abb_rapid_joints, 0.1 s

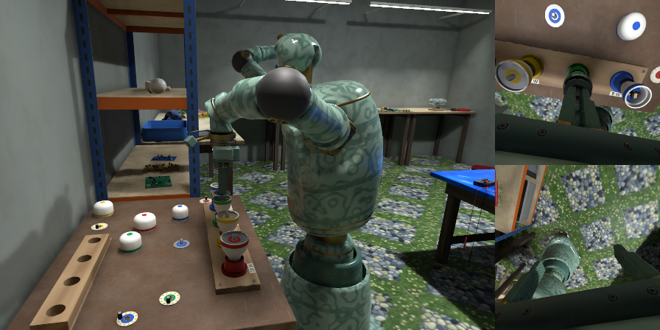R joints 143 19 45 112 1 124 30, 91 -520 337, 0 1 -100, -68 -73 -1, 110. L joints 140 57 -119 136 132 -93 106, 388 228 123, 0 0 -100, 10 -100 0, 8. Torso joints 206. Base. Camera 357 1023 411, -4 -96 -27, -100 4 2
T_ROB_R: MoveAbsJ [143.1,18.8,45.1,112.1,1.5,123.5,30.4], vmax, fine, tool0;
T_ROB_R: g_MoveTo 110.0;
T_ROB_L: MoveAbsJ [140.4,56.8,-119.3,135.5,132.4,-93.3,105.8], vmax, fine, tool0;
T_ROB_L: g_MoveTo 8.2;
Set_torso [206.0];
Set_base [0.0,0.0,0.0];

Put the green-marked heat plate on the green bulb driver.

T_ROB_L: MoveAbsJ [140.0,56.9,-119.4,135.5,131.9,-93.1,105.7], vmax, fine, tool0;
T_ROB_L: g_MoveTo 0.1;
Set_base [0.0,0.1,0.0];
